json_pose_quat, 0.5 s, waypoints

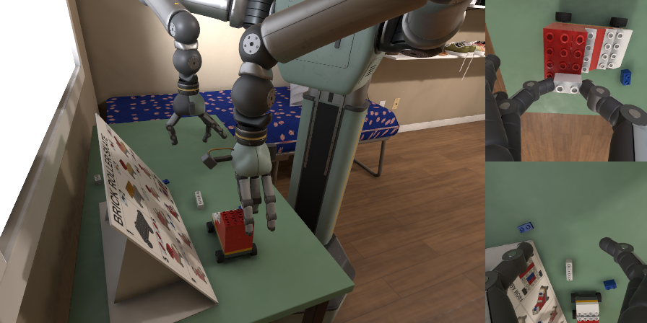R 384 -251 135, 1 -1 -100, -83 55 -1, 76, tips 0 -48 145, 23 103 129, 0 46 146, -23 102 129. L 527 78 144, 2 4 -100, -56 -83 -4, 24, tips 0 23 144, 23 -77 145, 0 -19 146, -23 -78 145. Base. Camera 927 355 530, -70 -51 -50, -62 79 5
{"right": {"position": [0.384, -0.251, 0.135], "rotation": [0.001, -0.473, 0.881, -0.004], "gripper": 0.076, "thumb": [0.000, -0.048, 0.145], "index": [0.023, 0.103, 0.129], "middle": [0.000, 0.046, 0.146], "ring": [-0.023, 0.102, 0.129]}, "left": {"position": [0.527, 0.078, 0.144], "rotation": [0.021, -0.956, 0.291, -0.006], "gripper": 0.024, "thumb": [0.000, 0.023, 0.144], "index": [0.023, -0.077, 0.145], "middle": [0.000, -0.019, 0.146], "ring": [-0.023, -0.078, 0.145]}, "base": [0.000, 0.000, 0.000]}

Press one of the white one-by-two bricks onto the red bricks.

{"right": {"index": [0.023, 0.102, 0.129]}, "left": {"position": [0.527, 0.078, 0.140], "rotation": [0.022, -0.955, 0.296, -0.011], "gripper": 0.010, "thumb": [0.000, -0.008, 0.130], "middle": [0.000, 0.025, 0.117]}}
